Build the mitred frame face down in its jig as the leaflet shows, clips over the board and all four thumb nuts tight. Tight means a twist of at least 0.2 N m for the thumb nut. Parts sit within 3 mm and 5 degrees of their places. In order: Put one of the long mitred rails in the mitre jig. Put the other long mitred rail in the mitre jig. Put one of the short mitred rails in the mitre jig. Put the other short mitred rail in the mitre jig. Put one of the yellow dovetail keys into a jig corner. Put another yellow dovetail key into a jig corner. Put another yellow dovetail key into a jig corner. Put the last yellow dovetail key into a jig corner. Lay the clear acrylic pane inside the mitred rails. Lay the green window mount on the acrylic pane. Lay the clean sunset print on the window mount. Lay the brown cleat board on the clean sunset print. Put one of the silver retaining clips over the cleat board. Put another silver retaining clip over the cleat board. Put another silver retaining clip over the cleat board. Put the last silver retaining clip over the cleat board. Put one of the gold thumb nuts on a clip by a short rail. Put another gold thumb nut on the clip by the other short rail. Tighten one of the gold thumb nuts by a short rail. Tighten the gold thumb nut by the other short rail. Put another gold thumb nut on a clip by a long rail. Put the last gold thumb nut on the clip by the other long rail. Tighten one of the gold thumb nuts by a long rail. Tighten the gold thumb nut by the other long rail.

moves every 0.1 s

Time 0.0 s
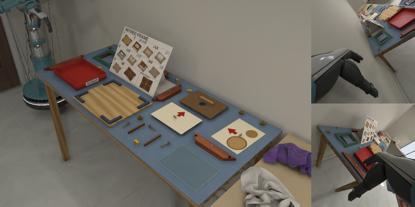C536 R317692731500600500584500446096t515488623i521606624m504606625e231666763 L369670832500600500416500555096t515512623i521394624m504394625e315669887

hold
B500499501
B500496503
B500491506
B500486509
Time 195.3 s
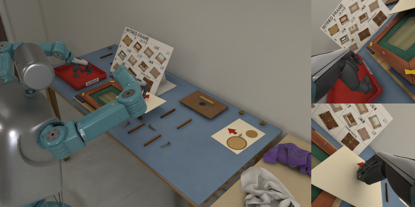C536 R478723577504600503573495568000t515539624i524552626m507554625e479668488 L397724630500600500422500438027t516483606i516423608m506457574e305678611

R450500521501499499500e479495532
R450500521e477495531
R450500522501500499500e474497532
R450501522e471498532
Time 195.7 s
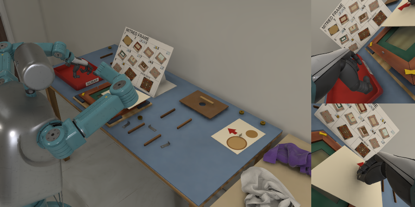C536 R458723586505600504572493569000t515539624i524552626m507554625e469666501 L397725630500600500422500438027t516483606i516423608m506457574e305678611

R450502522501500499500e471503530
R459510518t502510497i499495498m499496498e477515527
R472521512501500499500e488529520
R486521506e497528511
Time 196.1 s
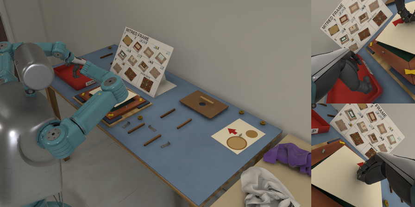C536 R441728593507600505572491569000t515539624i524552626m506554625e460672512 L397724630500600500422500438027t516483606i516423608m506457574e305678611

R495511502
hold
R500500500
hold
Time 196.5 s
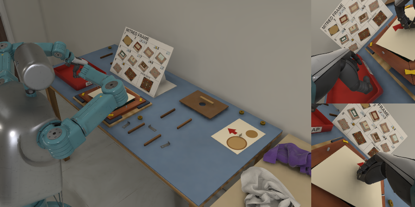C536 R439731594507600506572491568000t515539624i524552626m506554625e460676513 L397724630500600500422500438027t516483606i516423608m506457574e305678611

hold
R500500500501504503500e502508500
R499500500502507506500e503515501
R499502500502506505500
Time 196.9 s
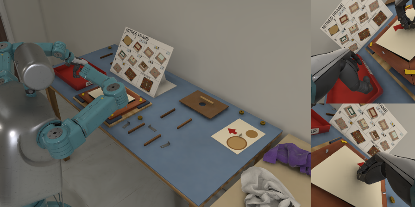C536 R439731594502600508577494564000t515539624i524552626m506554625e460679513 L397724630500600500422500438027t516483606i516423608m506457574e305678611

R499505500e501513502
R499506500e501513501
R500507500e501512501
R502505500
